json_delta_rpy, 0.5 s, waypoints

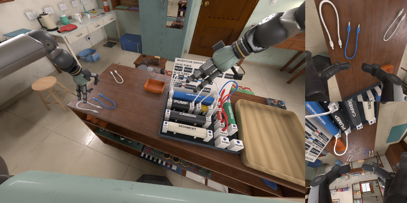R 542 -142 1180, 21 58 -79, -91 42 7, 24, tips 0 -21 129, 23 102 129, 0 20 131, -23 103 129. L 596 410 1002, 28 -9 -96, 88 -37 29, 23, tips 0 21 129, 23 -102 129, 0 -20 131, -23 -103 129. Base. Head 6 50. Camera 131 8 1476, 63 6 -77, 10 -100 0

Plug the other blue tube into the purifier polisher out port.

{"right": {"position": {"x": 0.1, "y": 0.4, "z": -0.2}, "rotation": {"roll": -0.2, "pitch": 0.1, "yaw": 0.0}, "grip": 0.20, "thumb": {"thumb_x": 0.0, "thumb_y": -0.2, "thumb_z": 0.2}, "index": {"index_x": 0.0, "index_y": -0.7, "index_z": 0.6}, "middle": {"middle_x": 0.0, "middle_y": -0.2, "middle_z": 0.1}, "ring": {"ring_x": 0.0, "ring_y": 0.3, "ring_z": -0.4}}, "left": {"position": {"x": 6.6, "y": 13.0, "z": -62.2}, "rotation": {"roll": 3.4, "pitch": 11.3, "yaw": 0.7}, "thumb": {"thumb_x": 0.0, "thumb_y": 0.5, "thumb_z": -0.7}, "index": {"index_x": 0.0, "index_y": -0.9, "index_z": -0.5}, "middle": {"middle_x": 0.0, "middle_y": -0.3, "middle_z": -0.5}, "ring": {"ring_x": 0.0, "ring_y": 0.2, "ring_z": 0.1}}, "base": {"forward": 0.0, "left": 0.1, "turn_left": 0.0}}
